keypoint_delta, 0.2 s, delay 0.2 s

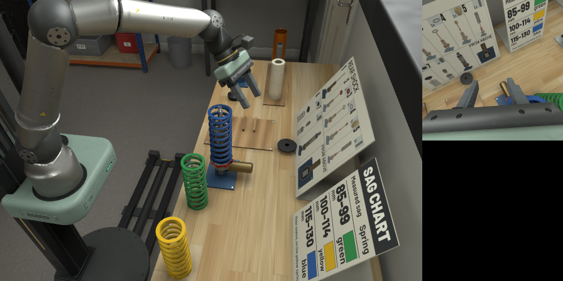R 88 520 734, 48 82 -32, -56 0 -83, 55. Camera 800, -3 68 74, 100 4 0

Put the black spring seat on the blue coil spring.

R569583534505502529498503495
